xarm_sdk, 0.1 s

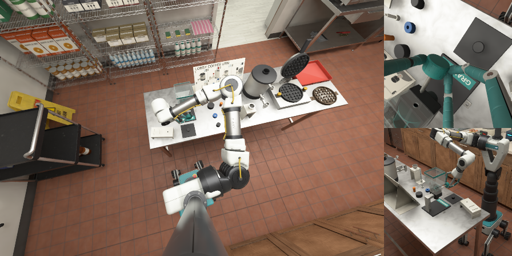R 490 -117 151, 4 -48 -88, 11 87 -48, 22, tips 0 -45 198, 3 2 200, -3 2 200. Camera 92 -23 1005, 34 -12 -93, -33 -94 0
arm.set_servo_cartesian([490.5, -117.1, 150.7, -151.5, 5.2, 175.3])
arm.set_gripper_position(108)
arm.move_thumb(0.0, -45.0, 198.1)
arm.move_index(3.1, 2.2, 199.5)
arm.move_middle(-3.0, 2.3, 199.5)

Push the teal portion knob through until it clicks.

arm.set_servo_cartesian([503.4, -114.8, 157.0, -150.0, 4.7, 177.0])
arm.set_gripper_position(310)
arm.move_thumb(0.0, 0.1, 185.4)
arm.move_index(-49.8, -29.3, 158.5)
arm.move_middle(49.9, -29.2, 158.5)
